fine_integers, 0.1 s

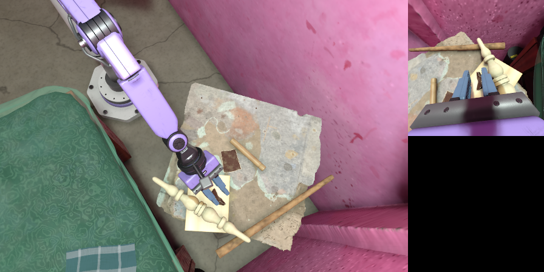R 516 591 785, 40 59 -70, 82 -57 0, 27. Camera 591 559 1639, -25 -4 -97, -21 98 1
51559,59078,78523,-23054,-12084,-9670,2652

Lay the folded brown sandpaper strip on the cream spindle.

51846,59145,75921,-23043,-12083,-9725,2652
